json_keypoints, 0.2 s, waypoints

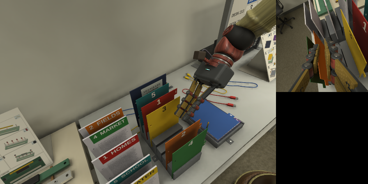R 483 442 264, -2 80 -60, 93 -21 -31, 12. Base. Camera 304 688 630, 67 -36 -65, -58 -80 -15
{"arm": {"points": [485.8, 346.0, 336.6, 468.6, 445.0, 269.0, 498.2, 438.1, 259.0]}, "base": [0.0, 0.0, 0.000]}

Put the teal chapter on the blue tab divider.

{"arm": {"points": [474.2, 398.8, 349.3, 460.8, 499.6, 283.5, 491.8, 494.6, 277.4]}, "base": [0.0, -0.1, 0.000]}
